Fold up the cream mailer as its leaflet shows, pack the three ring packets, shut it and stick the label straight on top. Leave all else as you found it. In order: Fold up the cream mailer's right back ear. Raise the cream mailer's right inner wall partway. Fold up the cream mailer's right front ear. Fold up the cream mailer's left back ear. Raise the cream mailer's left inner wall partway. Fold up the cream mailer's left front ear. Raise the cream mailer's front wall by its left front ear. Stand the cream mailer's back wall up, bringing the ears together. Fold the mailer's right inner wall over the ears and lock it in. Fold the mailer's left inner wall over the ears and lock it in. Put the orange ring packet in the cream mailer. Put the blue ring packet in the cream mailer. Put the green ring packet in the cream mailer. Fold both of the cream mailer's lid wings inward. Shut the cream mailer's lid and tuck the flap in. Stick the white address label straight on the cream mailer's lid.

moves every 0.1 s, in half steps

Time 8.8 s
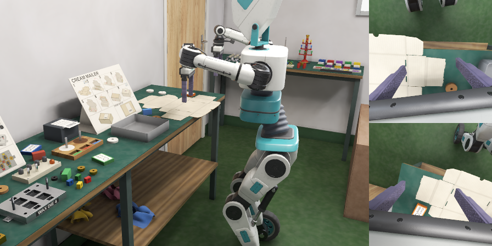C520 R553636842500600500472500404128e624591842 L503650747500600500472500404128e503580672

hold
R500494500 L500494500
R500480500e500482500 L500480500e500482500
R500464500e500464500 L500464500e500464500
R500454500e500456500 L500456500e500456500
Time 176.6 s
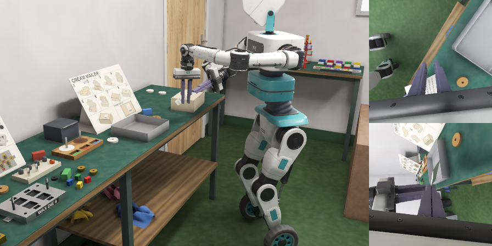C520 R509637735421532447533594507000e543624843 L498645717497600499402497480019e554581665

B501500423
B501500426
B500500429
B500500432
B501500436
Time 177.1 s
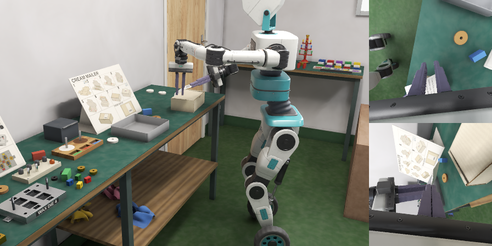C520 R508637769410532472534594498000e570624863 L492645755497600500400497509019e531581689

B501500442
B500500447
B500500452
R500500498 L500498498 B500500458
B500500464
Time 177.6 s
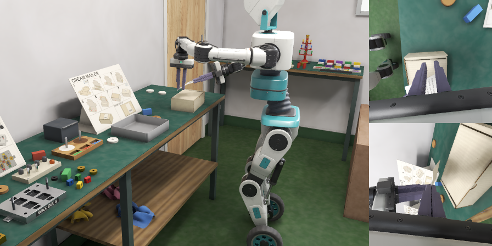C520 R512637793406532490533594491000e592624872 L494645782497600501404497528019e519581710

B501500471
B501500477
R498500500 B500500484
R498500498500498500500 L500502498 B500500491
hold
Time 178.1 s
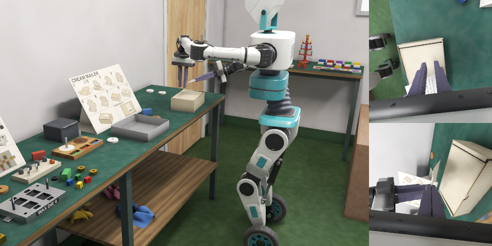C520 R515637802405532497532594489000e601624874 L496645792497600501407497536019e515581718

hold
hold
hold
R503516505500502500500 L502500509
R506532509500504500500 L504502519
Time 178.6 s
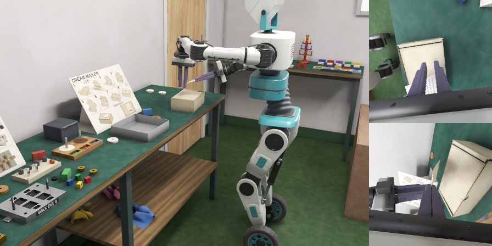C520 R515638802405532498532594489000e602624874 L496645792497600501407497536019e515581718

R507540507500504500500 L506502524
R506540503 L506502522
R506536499 L506502522
R507532497 L506502522
R507532497 L506502524
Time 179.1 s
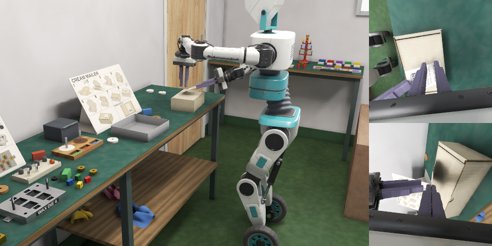C520 R517648803405532500532594488000e606629873 L498646799497600501407497536019e517581725

R507532497 L504502521
R504528499 L504502521
R504524499e504502499 L506508524
R502514498 L510532531
L513556535
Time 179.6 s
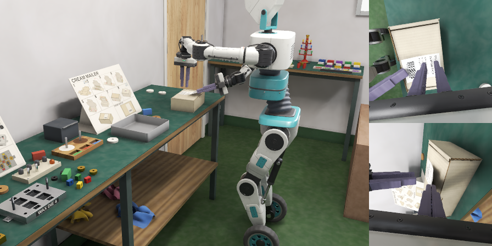C520 R518655802405532499532594488000e608631873 L499648805497600501407497536019e519583732

L510562524
R500498500500500500510 L503550507
L500528500
hold
hold
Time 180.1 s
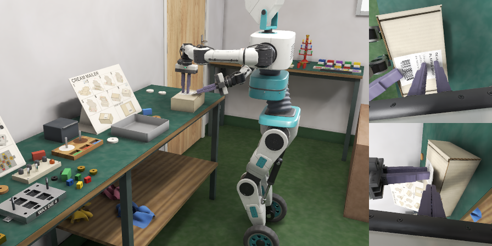C520 R518655802405533499532594488000e608631873 L501659809497600501407497536019e520588735

R500494500
hold
hold
hold
R504500499
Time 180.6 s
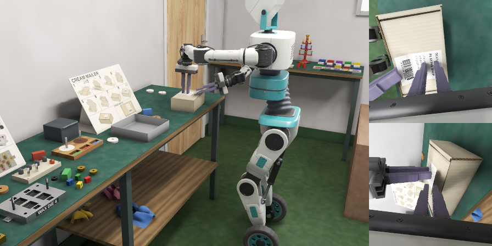C520 R518654802405532499532594488010e608631873 L501659809497600501407497536019e520589735

R529498489498500498500
R552494486497500493500 L500504498
R539486518494500480500 L516486491
R514480554488500469500 L538468483e489474475
R505474566487500465500 L557468479
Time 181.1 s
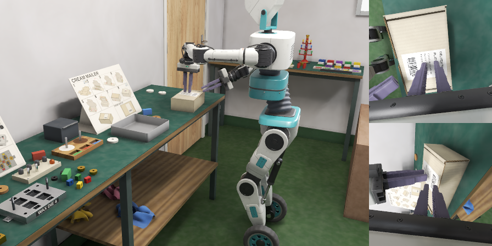C520 R526652804409542498542590484010e612626878 L504657808497600501407497536019e519586732

R509474569487500463540 L566484474
R512478572487500463540 L542504482
R518482573487500465540 L513522494
R526488576487500465540 L502532500
R529490579486500467540 L502532500
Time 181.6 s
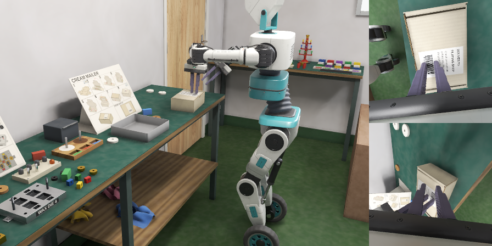C520 R530646826431571490571565474036e623603892 L515658804497600501407497536019e517587728

R530490577488500467524 L500518500
R529490571488500469500 L500502498500500500540
R516494542492500480500 L500474492500500500540
R506500513 L498442481500500500540
R502502498 L496436456500500500540
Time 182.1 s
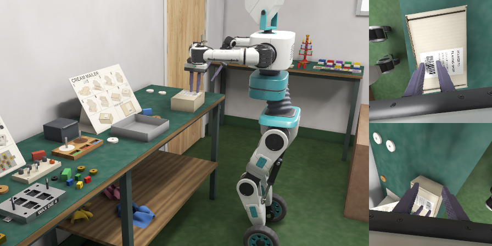C520 R536643841447583483583547469060e633594895 L515655802497600501407496536030e517585725

L495450434500500500520e487468432
Re498496500 L493456423
L493458421
L495458424
L493458423
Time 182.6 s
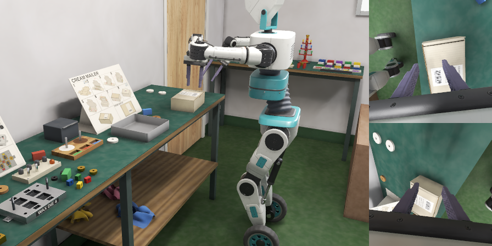C520 R536643841447583484583547469060e633594895 L513642783496600502407496536060e514578705

L493458423
L493462429
L498476457
hold
L500500500
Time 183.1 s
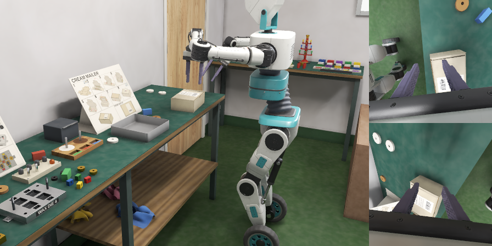C520 R536643841447583484583547469060e633594895 L512632767496600502407496536060e516576691

hold
hold
hold
hold
hold
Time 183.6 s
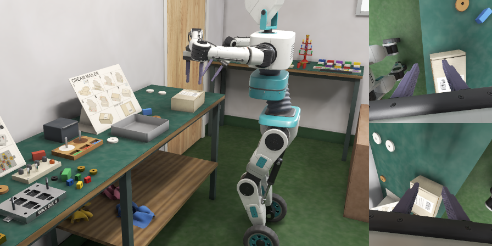C520 R536643841447583484583547469060e633594895 L512632767497600501407496536060e516576692

hold
hold
hold
hold
hold
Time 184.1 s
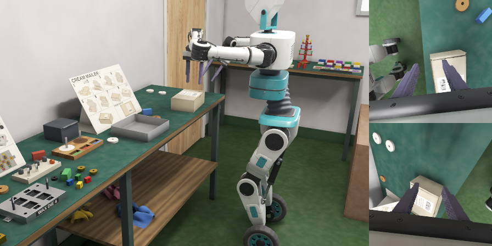C520 R536643841447583484583547469060e633594895 L512632767496600501407496536060e516576692

done
